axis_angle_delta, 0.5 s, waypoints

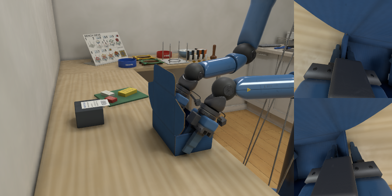R 615 -85 33, 57 1 -82, 3 -100 0, 44. L 614 113 25, 56 1 -83, 2 -100 0, 22. Base. Camera 909 673 432, -27 -90 -35, -96 29 -1

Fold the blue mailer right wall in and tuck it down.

right position: 0.3 -0.9 -0.5; rotation: 0.60 0.46 -0.65 0.1; gripper: 1.8
left position: 0.1 0.0 -0.9; rotation: 0.05 -0.99 0.14 0.8
base: 0.0 0.0 0.0
